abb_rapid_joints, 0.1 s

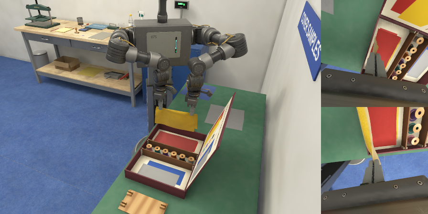R joints 99 6 -109 115 -70 1 132, 410 -53 1004, 0 0 -100, 91 -42 0, 2. L joints 100 15 -113 105 -68 4 64, 489 118 1003, 0 0 -100, 91 -42 0, 2. Torso joints 835. Base. Camera 1518 -193 1752, -82 10 -56, 12 99 0
T_ROB_R: MoveAbsJ [99.0,5.9,-109.2,115.1,-69.8,0.9,132.5], vmax, fine, tool0;
T_ROB_R: g_MoveTo 2.1;
T_ROB_L: MoveAbsJ [99.9,15.3,-112.8,104.5,-68.2,4.3,63.6], vmax, fine, tool0;
T_ROB_L: g_MoveTo 2.1;
Set_torso [834.8];
Set_base [0.0,0.0,0.0];

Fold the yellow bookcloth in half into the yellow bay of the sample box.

T_ROB_R: MoveAbsJ [98.2,4.0,-108.8,113.6,-70.1,0.7,135.8], vmax, fine, tool0;
T_ROB_R: g_MoveTo 4.8;
T_ROB_L: MoveAbsJ [100.1,14.5,-114.2,104.0,-68.9,2.9,61.1], vmax, fine, tool0;
T_ROB_L: g_MoveTo 4.6;
